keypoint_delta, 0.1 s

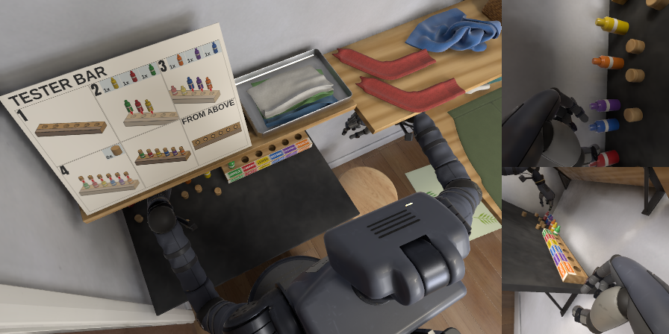R 356 1013 614, -51 85 -10, -86 -50 13, 10, tips 15 29 124, 15 65 125, 6 43 74, -10 40 66, -21 39 60. L -323 985 365, -61 78 14, -21 1 -98, 22, tips 15 -21 124, 15 -73 125, 6 -44 74, -10 -40 66, -21 -39 60. Base. Camera 1085, 0 90 43, 100 0 0

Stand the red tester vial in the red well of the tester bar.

R500500500t500501500i500499500m500500499l500500500 L476504481497497490495498499t500500500i500500500m500500500r500500500l500500500 B500500500
